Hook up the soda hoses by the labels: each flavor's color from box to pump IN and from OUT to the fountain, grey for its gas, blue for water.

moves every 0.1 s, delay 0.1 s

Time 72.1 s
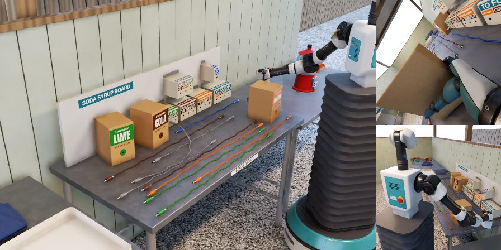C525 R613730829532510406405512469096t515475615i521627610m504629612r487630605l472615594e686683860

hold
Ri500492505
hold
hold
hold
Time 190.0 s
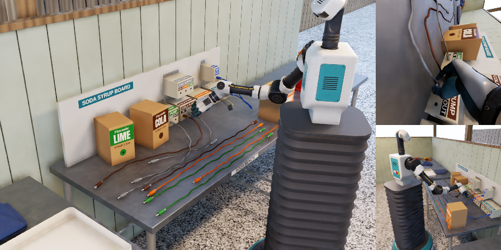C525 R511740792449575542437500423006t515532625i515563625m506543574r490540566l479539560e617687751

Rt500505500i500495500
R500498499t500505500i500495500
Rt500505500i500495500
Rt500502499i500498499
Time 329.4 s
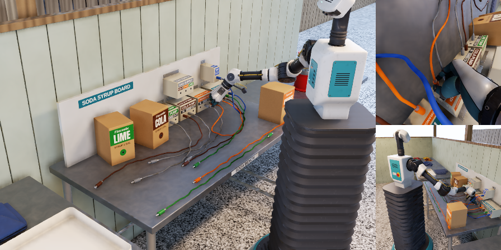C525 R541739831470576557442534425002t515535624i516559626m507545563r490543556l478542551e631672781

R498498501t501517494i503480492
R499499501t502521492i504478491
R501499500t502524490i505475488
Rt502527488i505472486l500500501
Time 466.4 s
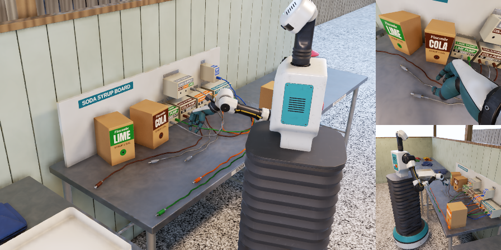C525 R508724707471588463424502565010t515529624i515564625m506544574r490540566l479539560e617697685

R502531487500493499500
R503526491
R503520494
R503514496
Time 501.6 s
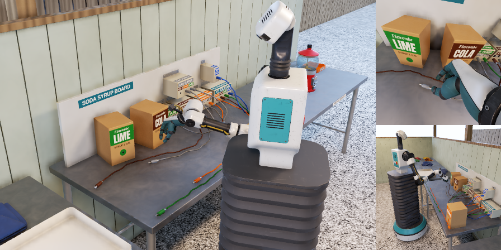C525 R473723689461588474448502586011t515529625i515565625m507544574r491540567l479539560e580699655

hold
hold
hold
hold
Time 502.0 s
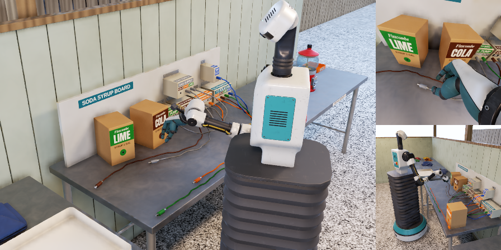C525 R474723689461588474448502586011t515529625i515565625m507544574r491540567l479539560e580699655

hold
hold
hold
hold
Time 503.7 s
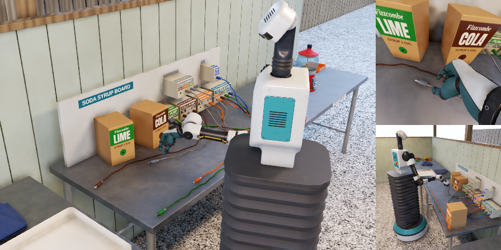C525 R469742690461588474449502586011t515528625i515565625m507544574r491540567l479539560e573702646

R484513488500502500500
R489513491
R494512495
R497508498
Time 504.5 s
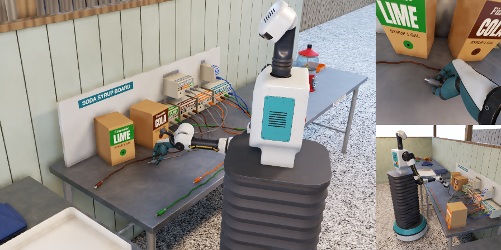C525 R463751686460588475451502587012t515528625i515565625m507544574r491540567l479539560e567703641

Ri500501501
hold
Rt499500500
Rt500506500i500495500
hold
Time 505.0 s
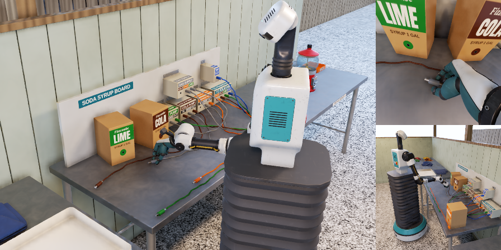C525 R463751686459588476451502587010t515529625i516564626m507544574r491540567l479539560e567703641

Rt500506500i500494500
Rt500505500i501494500
Rt500502499i500497499
Rt501512496i502487495m500500499r500500498l500500499
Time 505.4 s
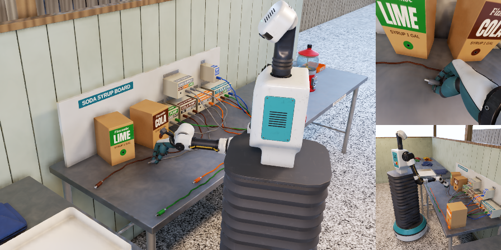C525 R463751686459588476451502587004t515533625i516561626m507544574r491540567l479539560e567703641

R501503498t502522491i504477490m500500497r500500497l500500497
Rt503529487i505471486l501500497
Rm500500497r500500497
Rm500500497r500500497l501501497
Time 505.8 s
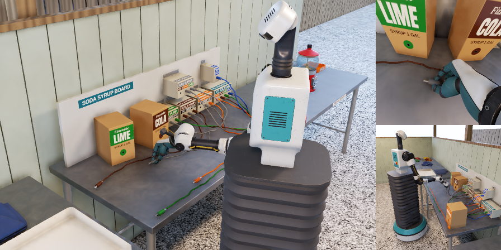C525 R463751686459588475451502587001t516535624i519559626m507544571r491540564l479539557e567703641

Rm500500497
Rm500500497r499500497
Rt504527488m500500497r499500497l500500498
R502498500
R505482503m500500497r500501497l500500498
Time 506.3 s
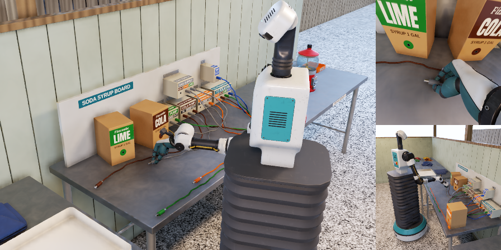C525 R463751686460588475451502587001t515535624i517559625m507544566r490540559l479540554e567703641

R510464507500502500500t504524490i503475489m500500497l500501498
R517456512501506500500t503521492i502479491
R523459515501511500500t503518494i502481493m500501498r500501499
R526463518500515500500t503521492i504478491l500501499
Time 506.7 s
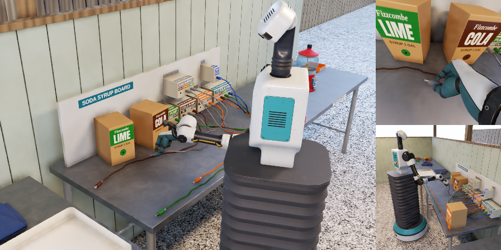C525 R468738690458588478457502590002t516535624i516559625m507544563r490541557l479541551e574702646

R528464520500517500500t503524490i504476489r500501499
R528465521500517499500t503527488i505474487r500501499
R527465521500517499500t504528487i505472486r499501499
R525465523501517500500i502472486
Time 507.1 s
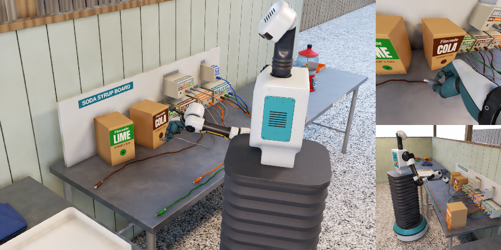C525 R480723699454588489480502598002t515535624i518559625m507545562r490542556l478542551e582699655

R523465525501517500500
R519466528500517499500
R515467531500517499500
R512467533501516500500
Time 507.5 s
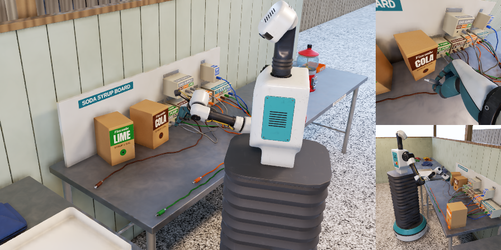C525 R489709711453588501505502600002t516535624i516559625m507545562r489542556l478542551e584692668

R510467534501517500500t503521492i503480491r500501500
R510468535501517499500t502513496i502488496
R510469536500517499500t502514495i502486495
R511474537500517500500t501512496i502487496
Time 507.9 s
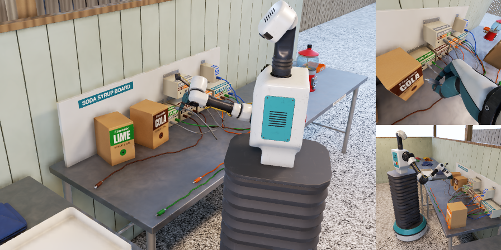C525 R494695727455588513530501595003t517535624i516560625m507545562r490543556l478542551e581682680

R513478540501517500500t501513496
R515484541501517499500
R516488543501517499500
R516491543501514500500t501514495i503485494
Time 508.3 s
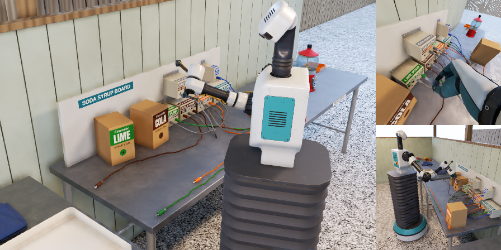C525 R499688743459588523550501587003t517535624i516560626m507545562r490543556l478542551e577676685

R517492543501511500500
R517494543501506500500t501517494i503482493
R516497543t501520493i503480492
R510510536t502523491i504477490
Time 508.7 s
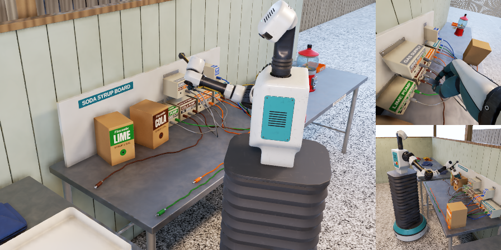C525 R506686762464588529563500577003t517534624i516559625m507545562r490543556l478542551e575669690

R503524525t502526490i505475489
R493534511t502528488i505472487
R487535501
R485526501
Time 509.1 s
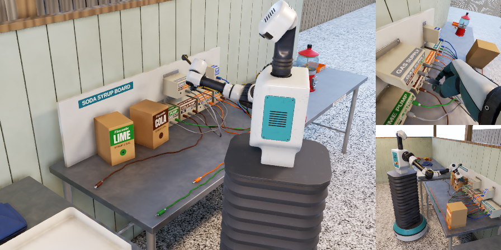C525 R507697775464588529564500577002t517535624i516559625m507545562r490543556l478542551e568672687

R486513506t501524490i504475489
R488505507500501500500t500516494i502482493
R491501505t500512496i501487495
R496499503
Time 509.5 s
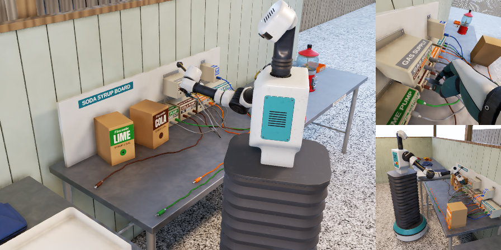C525 R502703777464588530564500577002t516535624i516559625m507545562r490543556l478542551e560672685

R499498500
hold
hold
hold
hold
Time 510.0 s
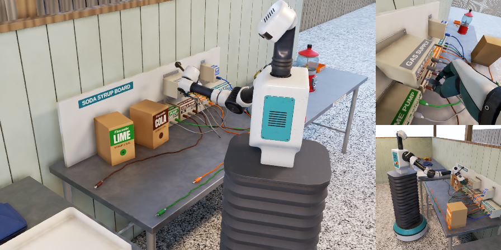C525 R501703778464588530564500577003t516535624i516560625m507545562r490543556l478542551e557672684

R502498498
hold
R502497498
hold
hold
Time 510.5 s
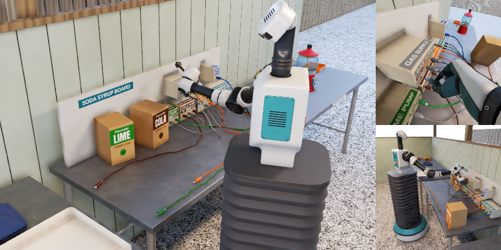C525 R501703778464588530564500577003t516534624i516560625m507545562r490543556l478542551e557672684

hold
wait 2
R497497501498499497500
R494497502495498494500
R494497502496499495500
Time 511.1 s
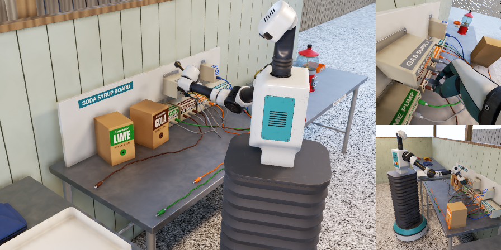C525 R500703779467591526563500578003t516534624i516560625m507545562r490543556l478542551e552669684

R496497501
R498498500
R500497500500500500500
R500497500
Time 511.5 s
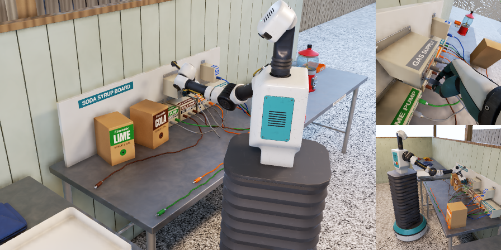C525 R498703779469592525563500578003t516534624i516560625m507545562r490543556l478542551e548667684

R499498500
R498498500t499513496
hold
hold
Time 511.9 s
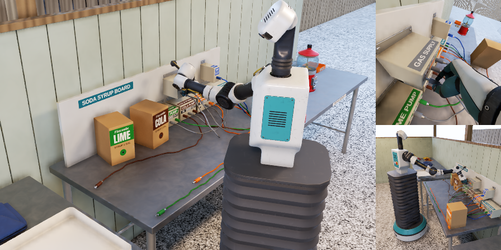C525 R498703780469592525563500578003t516534624i516560625m507545562r490543556l478542551e546666684

hold
hold
R499498500500502500500
R497498501500505500500t499511496i502487496
R495497501500505500500t500512496
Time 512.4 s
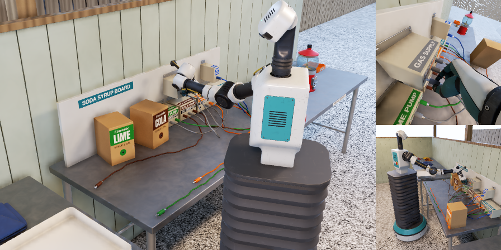C525 R497703781470592525566500575003t514535624i516560625m507545562r490543556l478542551e543664683

R495497501501503500500t502515495i503484494
R495498501501502500500t504517494i503482493
R495498501t506519494i504480492
R495498500500501501500t507521492i504478491
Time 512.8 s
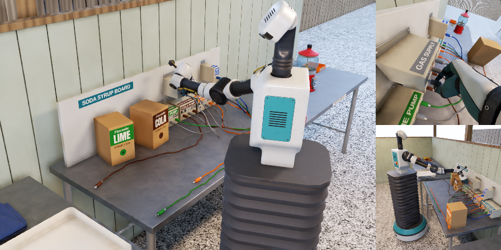C525 R496703782472592527569500573002t512535624i516560625m507545562r490543556l478542551e538659683

Rt507523491i504476489
Rt507522491
hold
hold
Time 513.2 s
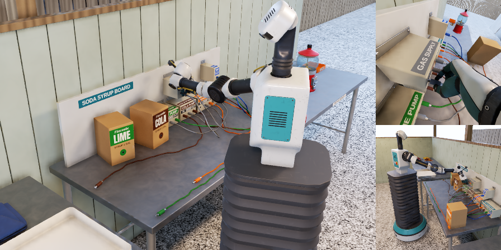C525 R496703782472592527569500572001t513536624i518560626m507545562r490543556l478542551e537658683

R499499498
R501500498
R501500498
Rt507522491
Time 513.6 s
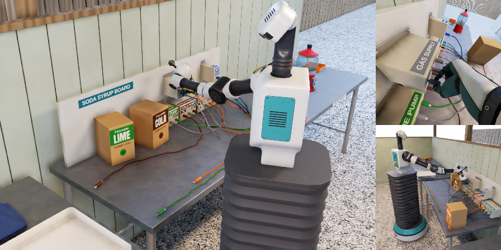C525 R496703782472592527569500572001t514536624i519559625m507545562r490543556l478542551e538660683

hold
hold
R501498498500500500500
hold
hold
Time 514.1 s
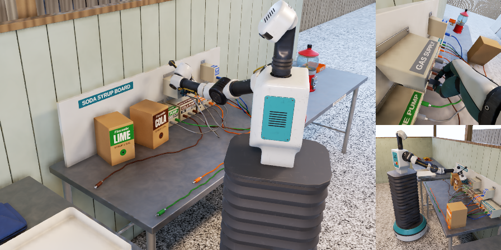C525 R497703782472592527569500572001t515536624i519559625m507545562r490543556l478542551e539660683

Rt507522491
hold
R501498498
hold
Rt508523491
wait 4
Rt507519493i500480492
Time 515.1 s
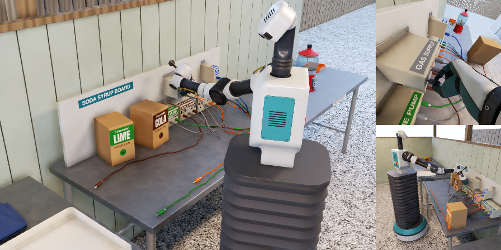C525 R497703781472592527569500572002t516535624i519559625m507545562r490543556l478542551e539660683

Rt503507498i500493498
Rt500499500i501501500
Rt500497500i501503500
Rt501497500i501504500
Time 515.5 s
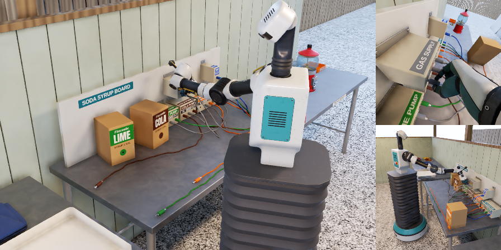C525 R497703782472592527569500572005t515533624i519561626m507545562r490543556l478542551e539660683

hold
Ri500501500
hold
R502497497t500499500m500500501
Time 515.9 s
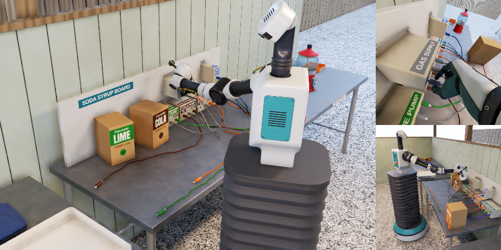C525 R496704782472592527569500572008t516531624i519563626m507545562r490543556l478542551e539660683

R505498496503498503500t499498500i498500500m500499505r500500503l500499501
R508500494506497507500i497501500m500498507r500498506l501498505
R511501492508496509500m499499509r500499504l500498504
R511499491508496509500i498501500r500498506l501499506
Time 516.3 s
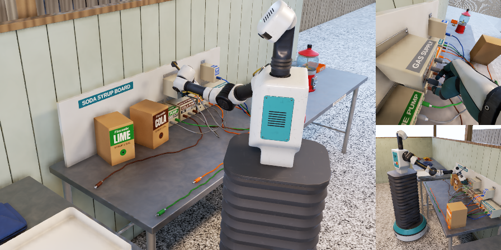C525 R498704780464587532566500575009t515529624i516564626m507543569r490542561l478540554e552670683

R509499490507496508500m500500502
R505498493504498505500m500500502r500498503l501500504
Rr500500502
hold
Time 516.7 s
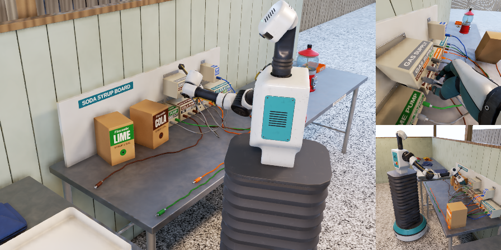C525 R501704778456582537564500577009t515529624i516565626m506543573r490540565l479539559e563675684

Rm500501501r500500501
hold
Rt500503500i500496500
R501498499t500504500i500495500
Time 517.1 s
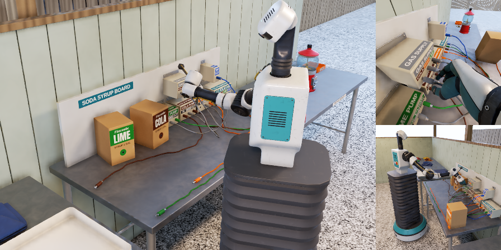C525 R500704778456582537564500577010t515529624i516565626m506544574r490540566l479539559e563675684

R500498499i500494500
Rt500504500i501494500
R500498499t500504500i501494500
Ri501494500
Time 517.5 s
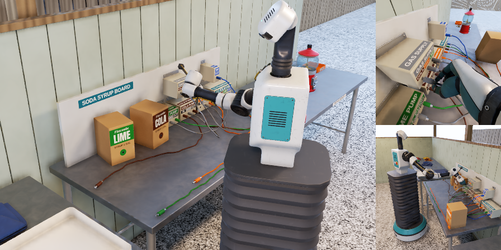C525 R500704778456582537564500577001t516535624i516557626m506544574r490540566l479539559e563675684

Rt500504500i500499499
Rt500502499i501495498
R500497499t500508497i501490496m500500498r500500499l500500499
R500496499t501512496i503485495m500500497r500500497l500500497
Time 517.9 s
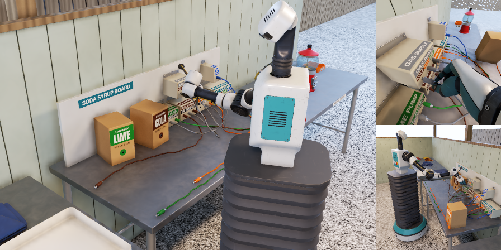C525 R500704778456582537564500577000t515536624i516556626m506544574r490540566l479539559e563674684

R499495499t501514495i503484494m500500497
R497495500m500500497r500500497
R495496501m500500497r500500497l501501498
R494497501m500500497l501501498
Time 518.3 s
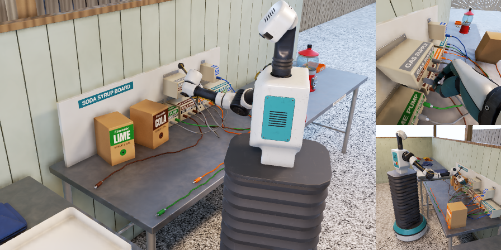C525 R500703779457582537564500576000t514536624i518554626m506544570r490540562l479540556e561674684

Rm500500497r500500497l501501498
Rm500500497r500501497l500500498
hold
Rm500500497r500501497l500500498
hold
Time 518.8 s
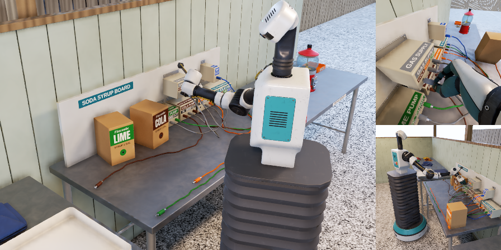C525 R500703779457582537565500576000t514536624i517554626m506544566r490541558l479540553e561674684

R494499501
R493499501m500501498r500501499l500501499
R491499502
R490498503t502507498i500491497m500501500r500502500
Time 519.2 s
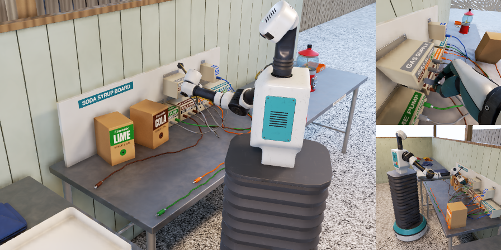C525 R500703779457583537565500576000t513537624i517554626m506545563r490542556l478541551e559674684

R488497503t502506499i500492498m500499502r500500502l501500501
R487497503m500499504r500500503l501499502
hold
R488498502m500500503l500499502
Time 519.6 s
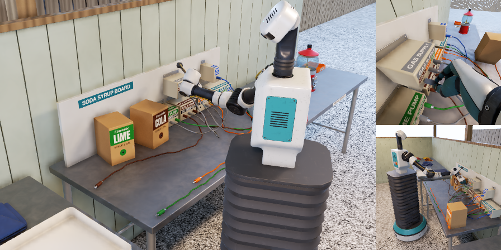C525 R499703780458583537565500576000t513538624i516556626m506544566r490542559l479541553e557673683

Rr500499501
hold
R488499502501498502500
hold
R487499502
R486500502
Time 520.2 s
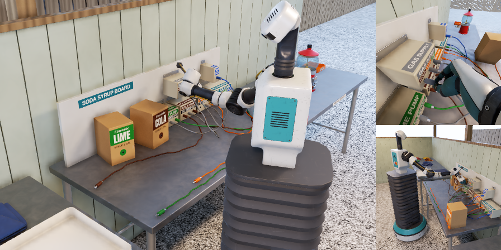C525 R499703780458583537565499576000t513538624i516556627m506544568r490541560l478540554e556673683

R486500501
hold
R486499501
R486498501
R486497502
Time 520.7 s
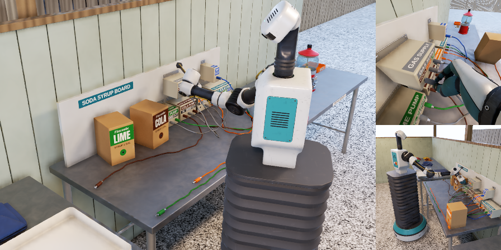C525 R499703779458583537565499576000t513539624i516557627m506544568r490541560l478540554e556673683

R487497503
R489499503
R491500502i502489496
R491501502
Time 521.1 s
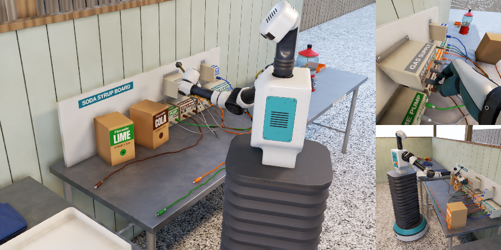C525 R498702780458583537565499576000t514539624i516557627m506544568r490541560l478540554e555672683

R490502502
R490503501
R489503500
R489503499
R489502500
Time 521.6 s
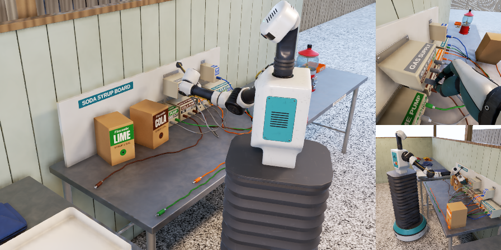C525 R498702780457582537565499576000t514538624i516557626m506544568r490541560l478540554e556673683

R490501501
hold
hold
R497499499t501502499i501494498
R502498497t500501500i500499500
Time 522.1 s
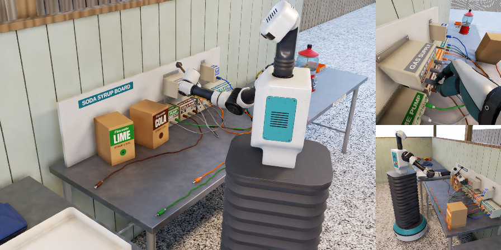C525 R498702780457582537565500576000t514539624i516557626m506544568r490541560l478540554e557673683

R503499497t500498500i500502500
R502498497t499496500i499504500
R502494496t500491500i499509499m500500501r500500501l500500501
R504489495i499509499m500500502r500500502l500499502
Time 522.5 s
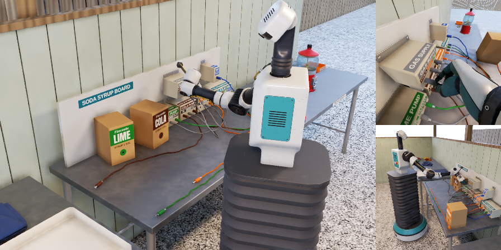C525 R499702779456582537564500577001t514536624i515560626m506544568r490541560l478540554e561674684

R508483493i500506499m500500502r500499504l501499503
R511480490500499500500i500501500m500500502r500499504l501499503
R511480479500495500500m500500502
R509484469500491499500m500500502r500500502l500500502
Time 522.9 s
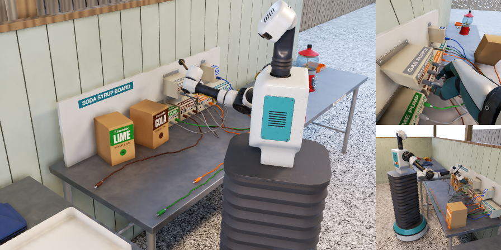C525 R502696776455582536563500578011t514529624i515566625m507544570r490540564l479539558e571672688

R501493463500486498500i500499500m500500502
R493502464499483498500i500499500m500500502
R488509465499481498500
R486511468499480499500m500500502
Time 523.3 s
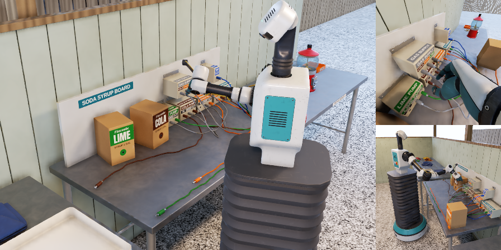C525 R501695761451583526545498589011t514529624i515565626m507544573r490540565l479539559e587669690

R485512469499480499500
R485512469500481498500
R485512468500481498500
R484512468500481499500
